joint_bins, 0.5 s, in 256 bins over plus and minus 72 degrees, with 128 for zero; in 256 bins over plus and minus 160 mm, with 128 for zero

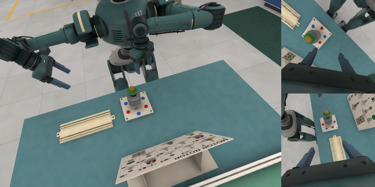R joints 76 88 -50 112 -52 99 -57, 330 -333 1154, 0 51 -86, 100 1 1, 91. L joints 102 19 -84 117 -75 93 -53, 314 13 1078, 0 -1 -100, -48 88 -1, 70. Torso joints 422. Base. Camera 863 -107 1591, -61 9 -79, 28 95 -11

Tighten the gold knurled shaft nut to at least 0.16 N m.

128 128 128 128 128 128 128 210 129 129 129 129 129 128 128 162 128 128 128 128
